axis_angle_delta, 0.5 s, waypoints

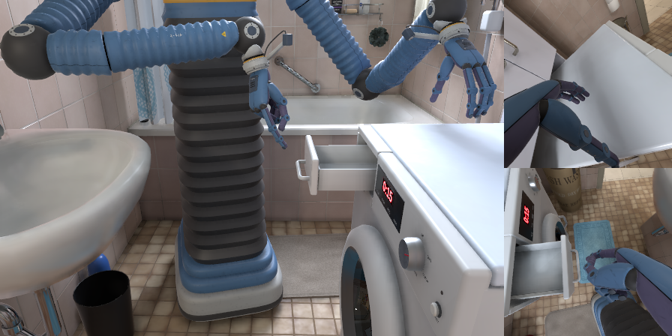R 491 143 867, -4 70 -71, 56 -58 -59, 0, tips 35 90 107, 30 119 142, 5 31 68, -9 29 61. L 603 508 910, 0 0 -100, -100 0 0, 116, tips 15 27 139, 23 -111 142, 6 -111 142, -11 -111 137. Camera 1362 -134 1135, -90 18 -40, 20 98 -2

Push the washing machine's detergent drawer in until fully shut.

right position: 1.3 2.2 -1.4; rotation: 0.96 -0.04 0.29 4.8; thumb: 0.1 0.0 0.1; index: 0.0 0.0 0.0; middle: 0.0 -0.1 0.1; ring: 0.0 0.0 0.0
left position: 0.0 0.0 0.0; rotation: 0.60 -0.80 -0.11 0.1
